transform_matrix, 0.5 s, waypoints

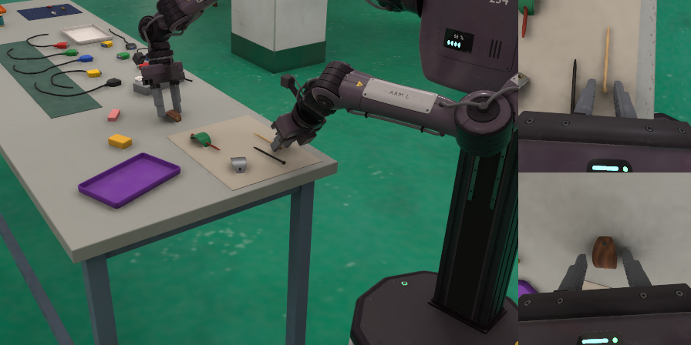R 395 -670 21, 11 33 -94, -97 -16 -17, 50. L 324 -342 16, -10 -63 -77, -99 15 0, 24. Camera 1278 529 655, -62 -61 -49, -70 71 1
right matrix: 0.209 -0.971 0.114 0.395 -0.931 -0.162 0.326 -0.670 -0.298 -0.174 -0.938 0.021; gripper: 0.050
left matrix: -0.121 -0.988 -0.096 0.324 -0.765 0.155 -0.626 -0.342 0.633 -0.003 -0.774 0.016; gripper: 0.024

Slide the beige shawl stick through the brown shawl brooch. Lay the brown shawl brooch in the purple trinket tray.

right matrix: 0.208 -0.971 0.115 0.396 -0.932 -0.162 0.325 -0.670 -0.297 -0.175 -0.939 0.022; gripper: 0.000
left matrix: -0.123 -0.988 -0.094 0.324 -0.765 0.154 -0.625 -0.342 0.632 -0.005 -0.775 0.015; gripper: 0.000
